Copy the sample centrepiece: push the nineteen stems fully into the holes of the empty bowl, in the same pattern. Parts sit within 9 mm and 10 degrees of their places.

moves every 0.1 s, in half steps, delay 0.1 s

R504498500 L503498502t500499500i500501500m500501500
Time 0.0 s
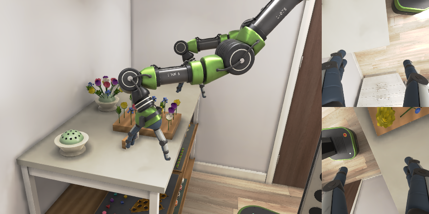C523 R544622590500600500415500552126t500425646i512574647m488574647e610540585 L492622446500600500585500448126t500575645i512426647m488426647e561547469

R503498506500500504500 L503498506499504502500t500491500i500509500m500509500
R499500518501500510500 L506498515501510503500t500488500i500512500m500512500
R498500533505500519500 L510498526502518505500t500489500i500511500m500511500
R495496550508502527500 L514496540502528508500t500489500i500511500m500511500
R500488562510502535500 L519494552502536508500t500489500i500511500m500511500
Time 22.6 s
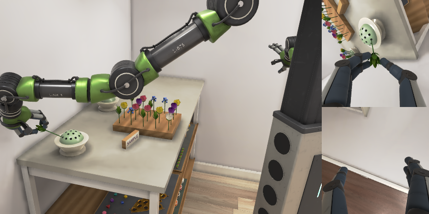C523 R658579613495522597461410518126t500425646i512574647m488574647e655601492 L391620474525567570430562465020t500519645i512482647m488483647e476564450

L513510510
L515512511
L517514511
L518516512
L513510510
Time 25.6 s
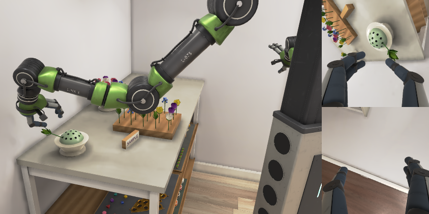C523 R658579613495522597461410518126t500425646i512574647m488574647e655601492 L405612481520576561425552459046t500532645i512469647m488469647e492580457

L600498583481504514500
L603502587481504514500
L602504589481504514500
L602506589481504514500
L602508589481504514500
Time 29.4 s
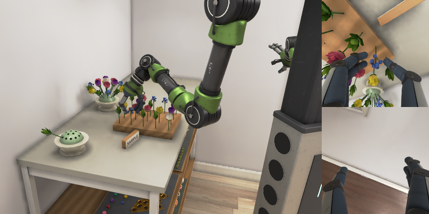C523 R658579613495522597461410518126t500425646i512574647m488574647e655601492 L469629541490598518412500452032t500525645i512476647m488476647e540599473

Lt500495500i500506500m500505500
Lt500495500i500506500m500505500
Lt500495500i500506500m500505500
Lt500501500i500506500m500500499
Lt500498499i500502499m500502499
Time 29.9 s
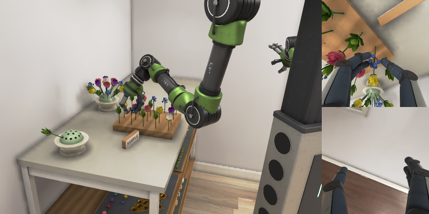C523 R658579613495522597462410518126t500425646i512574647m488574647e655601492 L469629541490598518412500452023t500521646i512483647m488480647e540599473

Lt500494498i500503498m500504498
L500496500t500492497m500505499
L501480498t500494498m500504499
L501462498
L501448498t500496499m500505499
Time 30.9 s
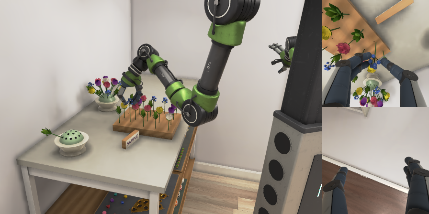C523 R658579614495522597462410518126t500425646i512574647m488574647e655601492 L466616537492597523412504452022t500521645i512483646m488480647e537599474

L425480408527500492500
L417484399529500493500
L412486394532500492500
L412490391532500492500
L412490391532500492500
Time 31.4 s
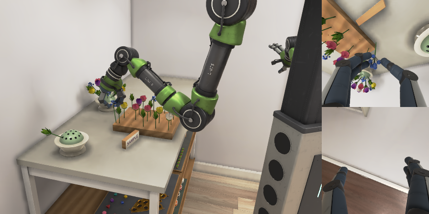C523 R658579613495522597461410518126t500425646i512574647m488574647e655601492 L448613516498590544413520455022t500521645i512483646m488480647e533599467

L412492391530500491500
L411494393532498492500
L412496391532498492500
L412498391532498492500
L412498391532500492500
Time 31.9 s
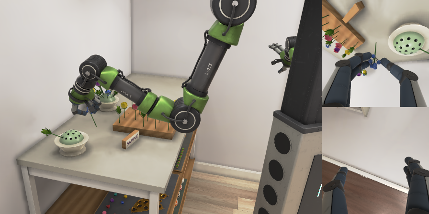C523 R658579613495522597461410518126t500425646i512574647m488574647e655601492 L428612493504576564415536462022t500521645i512483646m488480647e520596460

L414500395532500492500
L418502397529500493500
L428506407526498494500
L437508419522498494500t500495499
L449510435519498495500t500494499i500504499m500506499
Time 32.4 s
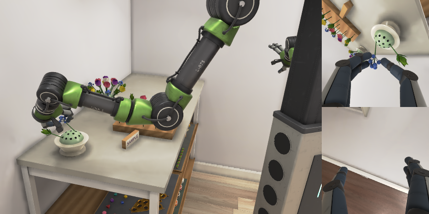C523 R658579613495522597461410518126t500425646i512574647m488574647e655601492 L410613472508560580418549471022t500521645i512483646m488480647e503588449

L460512448515500497500
L472518464510500499500t500493498m500506498
L485520478
L494516490
hold
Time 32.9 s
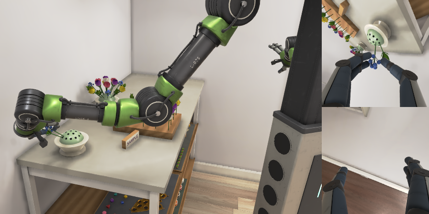C523 R658579613495522597461410518126t500425646i512574647m488574647e655601492 L403616465509554584419553475021t500520645i512483647m488480647e496582444

hold
hold
hold
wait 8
L505502503503500499500
L509508509
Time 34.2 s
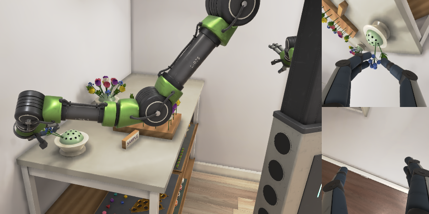C523 R658579613495522597461410518126t500425646i512574647m488574647e655601492 L403617465509554584419553475021t500520645i512483647m488480647e496582444

L508514514
L507514516
L506510515
L507510513
L507510513
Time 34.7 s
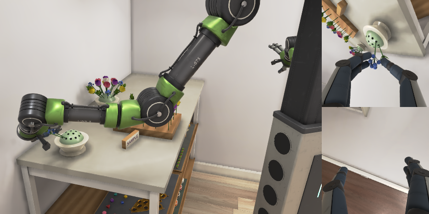C523 R658579613495522597461410518126t500425646i512574647m488574647e655601492 L404620467509553584419553476021t500520645i512483647m488480647e497584445

L508512514
L507514516
L508516518
hold
hold
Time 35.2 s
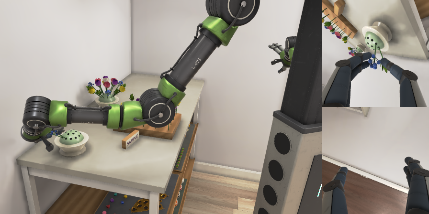C523 R658579613495522597461410518126t500425646i512574647m488574647e655601492 L406623471509553584419553475021t500520645i512483647m488480647e499585447

hold
L503498499
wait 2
Lt500497499i500502499m500503499
Lt500500501i500501500m500501500
Lt500502500i500498500m500498500
Lt500503500i500497500m500497500
Lt500504499i500495500m500496500
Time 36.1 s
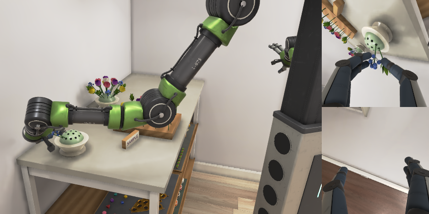C523 R658579613495522597461410518126t500425646i512574647m488574647e655601492 L406624472509553584419553475024t500522646i512482647m488478647e499585447

Lt500508500i500490500m500492500
Lt500509500i500488500m500492500
Li500491500
hold
hold
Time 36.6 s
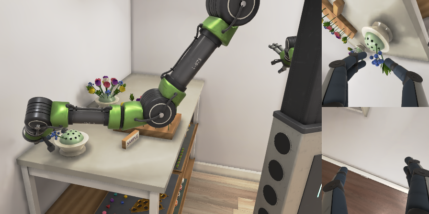C523 R658579613495522597461410518126t500425646i512574647m488574647e655601492 L406624472509553584419553475045t500532646i512470647m488470647e499585447

L500492491
L501484478
L501472466
L501462462
L509456471497500501500
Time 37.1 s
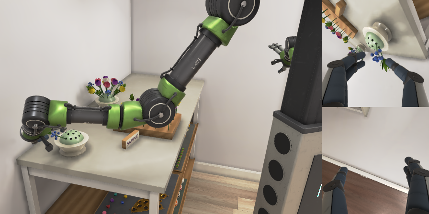C523 R658579613495522597461410518126t500425646i512574647m488574647e655601492 L405621468509553584419553475046t500532646i512469647m488469647e499585446

L525454489495500502500
L545456514491500504500
L565462536486500504500
L582470555484502505500
L593476568480502503500
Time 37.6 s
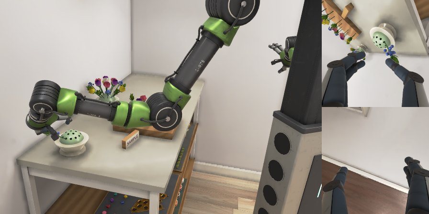C523 R658579613495522597461410518126t500425646i512574647m488574647e655601492 L415612471507560580418549471046t500532646i512469647m488469647e507590449

L599482578480502503500
L601486581479502504500
L602492584479502504500
L604494585479504504500
L604498585479504504500
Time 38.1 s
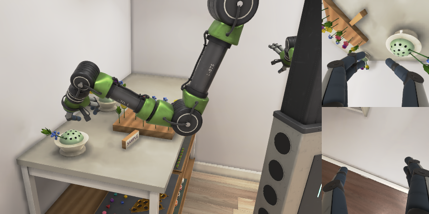C523 R658579613495522597461410518126t500425646i512574647m488574647e655601492 L437609488506573568416541464046t500532646i512469647m488469647e526598458

L601500586479502504500
L601502586479502504500
L598504587480502503500
L597508588482502504500
L597510588482502504500
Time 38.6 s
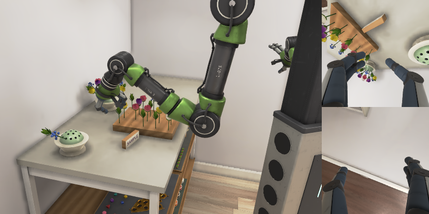C523 R658579613495522597461410518126t500425646i512574647m488574647e655601492 L459611508504583555414531459046t500532646i512469647m488469647e543601461

L597514588481502505500
L593518588480502503500
L584524583482502504500
L573528575485502503500
L559536563489502503500
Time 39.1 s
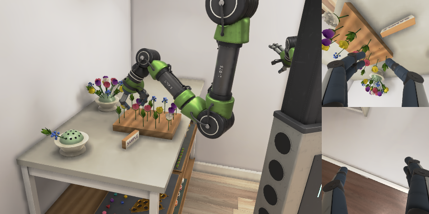C523 R658579613495522597462410518126t500425646i512574647m488574647e655601492 L478615527501591542413522456046t500532646i512469647m488469647e549601459

L541540550493502501500
L525544537
L512544527
L505540519500500500500
L501534514
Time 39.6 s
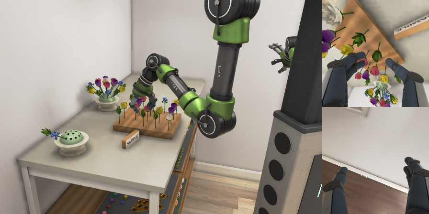C523 R658579613495522597462410518126t500425646i512574647m488574647e655601492 L484625535501592539412520456046t500532646i512469647m488469647e550601459

L501524510
hold
L500504500
hold
hold
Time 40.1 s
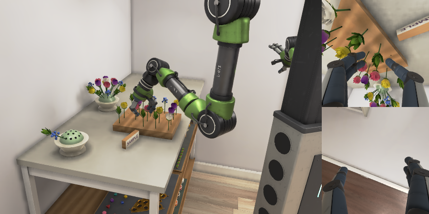C523 R658579613495522597462410518126t500425646i512574647m488574647e655601492 L484628537501592539412520456046t500532646i512469647m488469647e550601459

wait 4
L499500497
hold
hold
hold
L501498498t500495500i500505500m500505500
hold
Lt500495500i500505500m500506500
Lt500495500i500505500m500506500
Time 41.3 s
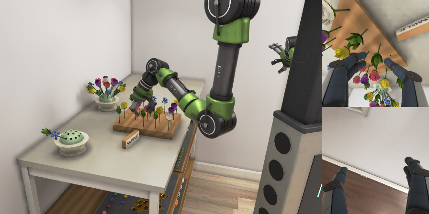C523 R658579613495522597462410518126t500425646i512574647m488574647e655601492 L484628537501592539412520456037t500528646i512474647m488473647e550601459

Lt500495500i500505500m500505500
Lt500495500i500505500m500506500
Lt500495500i500505500m500506500
Lt500495500i500505500m500506500
Lt500495500i500505500m500506500
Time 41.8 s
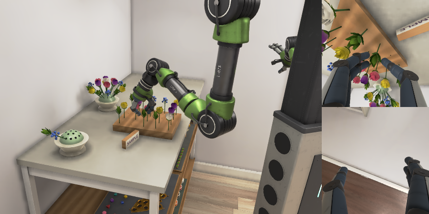C523 R658579613495522597462410518126t500425646i512574647m488574647e655601492 L484628537501592539412520456024t500521646i512480647m488481647e550601459

Lt500499500i500501500m500501500
Lt500496499i500503499m500504499
Lt500493497i500505498m500506497
L501490498
L501474498t500492497i500506498m500507498
L501456498
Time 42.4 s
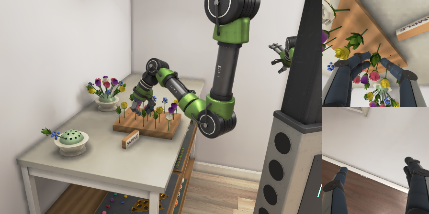C523 R658579613495522597462410518126t500425646i512574647m488574647e655601492 L484628537501592539412520456021t500520645i512481647m488482647e550601459

L501444498
L495444493503498499500
L486452481505496498500
L471466461512494500500
L453474440518490501500
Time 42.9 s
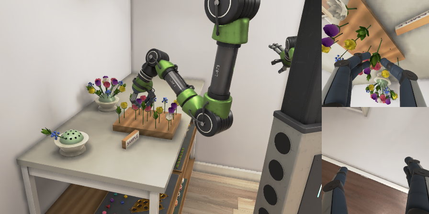C523 R658579613495522597462410518126t500425646i512574647m488574647e655601492 L482617535501591541413521455021t500520645i512482647m488482647e548601461

L438480422525486500500
L426484406530482500500
L419488398532482500500
L415490393532480500500
L414492395532480500500
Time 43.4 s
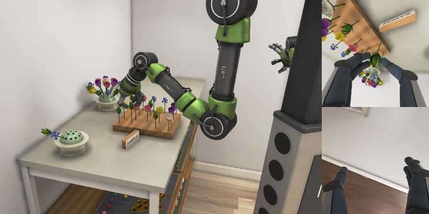C523 R658579613495522597462410518126t500425646i512574647m488574647e655601492 L467613517496581559418531451021t500520645i512482647m488482647e552601458

L414496395534480501500
L414498395534480501500
L415498393534480501500
L415498393532478500500
L415502393532478500500
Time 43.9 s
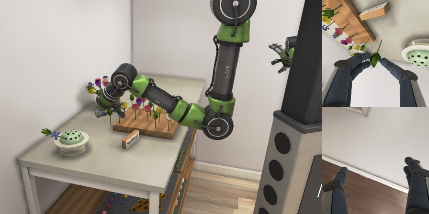C523 R658579613495522597461410518126t500425646i512574647m488574647e655601492 L447612495486563576426545450021t500520645i512482647m488482647e547601459

L417504394531480501500
L419506398531480501500
L426508406530482500500
L434510417525484500500
L445512430522486501500
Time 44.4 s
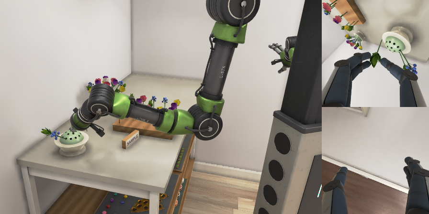C523 R658579613495522597461410518126t500425646i512574647m488574647e655601492 L429613473475543587434557452021t500520645i512482647m488482647e535600454

L457514442518488501500
L469518457513490501500
L481520473507494499500
L492518486504496500500
L498510495
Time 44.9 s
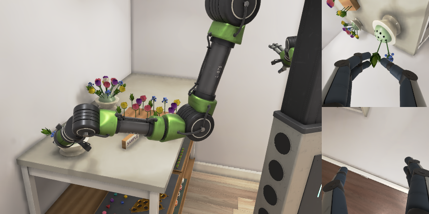C523 R658579613495522597461410518126t500425646i512574647m488574647e655601492 L420616463468533589437563454021t500520645i512482647m488482647e529598451

hold
hold
hold
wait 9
L505498503
L505500507
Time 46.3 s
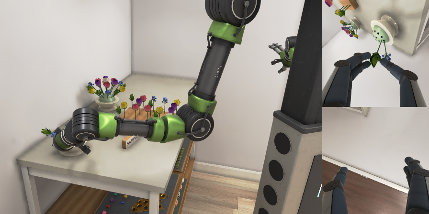C523 R658579613495522597461410518126t500425646i512574647m488574647e655601492 L420617463468532589437563454021t500520645i512482647m488482647e530598451

L505504512
L501508514
L501508514
L500508512
L500508509
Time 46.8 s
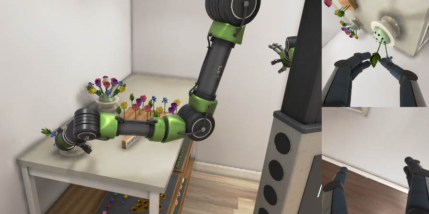C523 R658579613495522597461410518126t500425646i512574647m488574647e655601492 L420619466468532589437563454021t500520645i512482647m488482647e531599452

L500510509
L498512512
L498514515t500493498m500508497
L496514519
L497514517
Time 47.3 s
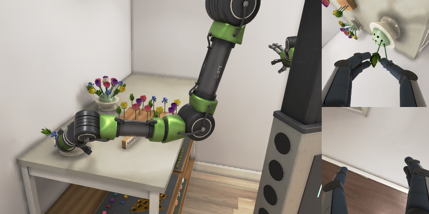C523 R658579613495522597461410518126t500425646i512574647m488574647e655601492 L420622469468532589437563454021t500520645i512482647m488482647e531599452

L500510512
L502506505
L502500501
hold
hold
Lt500497499i500502499m500504499
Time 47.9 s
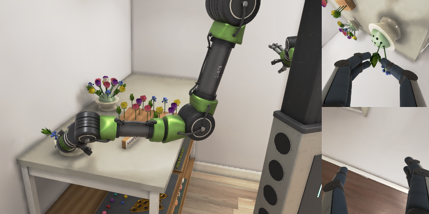C523 R658579613495522597461410518126t500425646i512574647m488574647e655601492 L419624471468532589437563454021t500520645i512482646m488482647e531599453

Lt500499500i500501500m500501500
Lt500502500i500498500m500498500
Lt500503500i500497500m500497500
Lt500504500i500496500m500496500
Lt500508500i500492500m500491500
Lt500509500i500490500m500490500
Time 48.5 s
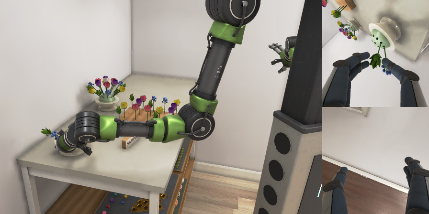C523 R658579613495522597461410518126t500425646i512574647m488574647e655601492 L419624471468532589437563454031t500525646i512477647m488477647e531599453

hold
hold
Lt500501500
L505496491
L510490478
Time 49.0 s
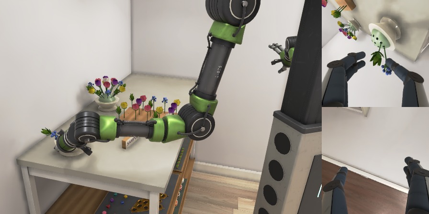C523 R658579613495522597461410518126t500425646i512574647m488574647e655601492 L419624470468532589437563454045t500532646i512469647m488469647e531599453

L515482465
L518472460
L525464471497502501500
L537460491492506502500
L552462518485510506500
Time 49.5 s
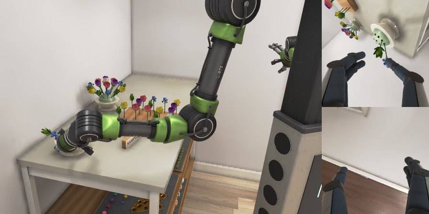C523 R658579613495522597461410518126t500425646i512574647m488574647e655601492 L423618464468534589436562454046t500532646i512469647m488469647e533599452

L565466543480514507500
L579470564475516509500
L587474578472520509500
L592478586471520511500
L592482590471522511500
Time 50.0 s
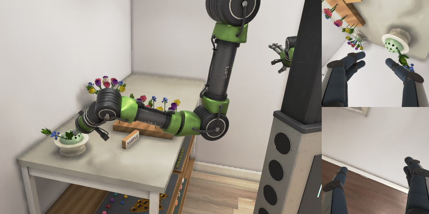C523 R658579613495522597461410518126t500425646i512574647m488574647e655601492 L440612478476549584427548451046t500532646i512469647m488469647e547601458

L593486593471522511500
L592488594469522510500
L590488594469520510500
L590490594471520511500
L590492594471522511500
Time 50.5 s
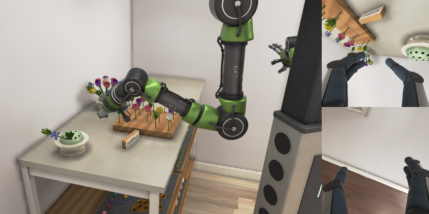C523 R658579613495522597461410518126t500425646i512574647m488574647e655601492 L460610499484566573416530454046t500532646i512469647m488469647e564600457

L589494595471522511500
L589494595471520511500
L587496594471520511500
L586496596472520509500
L586498596472522509500
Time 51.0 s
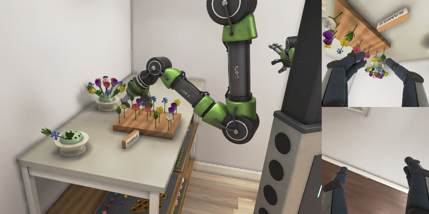C523 R658579613495522597462410518126t500425646i512574647m488574647e655601492 L480610520487581558408512463046t500532646i512469647m488469647e566599447

L587500599472522509500
L589502600469520510500
L589502600469520510500
L589504600469520510500
L589506600470522509500
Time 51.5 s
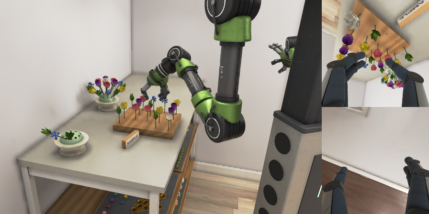C523 R658579613495522597461410518126t500425646i512574647m488574647e655601492 L499610542487591539403497476046t500532646i512469647m488469647e552601454

L589508600470522509500
L586510596472520509500
L584514592472520509500
L574520585475518509500
L566524575478516506500
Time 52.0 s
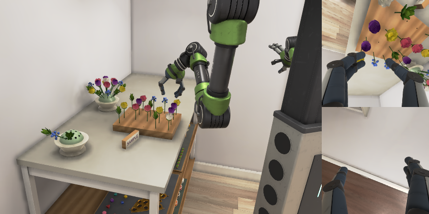C523 R658579613495522597462410518126t500425646i512574647m488574647e655601492 L518614563484597520401485493046t500532646i512469647m488469647e549599475

L551530560484512505500
L536536545486510504500
L520542530
L507546516
L499544506
